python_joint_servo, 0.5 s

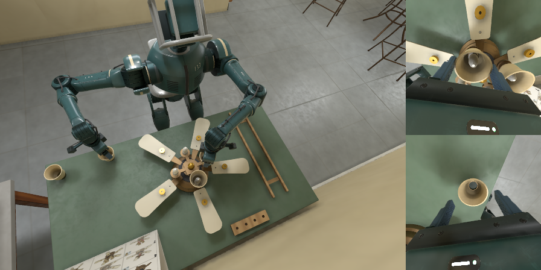R joints 120 110 -113 123 -95 100 77, 269 -470 113, 0 0 -100, -88 -47 0, 91. L joints 100 6 -88 70 98 -96 -59, 498 -21 206, 1 0 -100, 83 -56 1, 75. Torso joints 325. Base. Camera 715 -228 1024, -36 25 -90, 37 92 11
right.servo_j([2.097, 1.912, -1.970, 2.148, -1.659, 1.747, 1.346])
right.gripper.move(0.091)
left.servo_j([1.751, 0.103, -1.532, 1.226, 1.719, -1.680, -1.026])
left.gripper.move(0.075)
torso.move(0.325)
base.move(0.000, 0.000, 0.000)

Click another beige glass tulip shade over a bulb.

right.servo_j([2.098, 1.911, -1.968, 2.147, -1.656, 1.750, 1.347])
left.servo_j([1.750, 0.097, -1.532, 1.215, 1.721, -1.693, -1.030])
left.gripper.move(0.065)
torso.move(0.324)
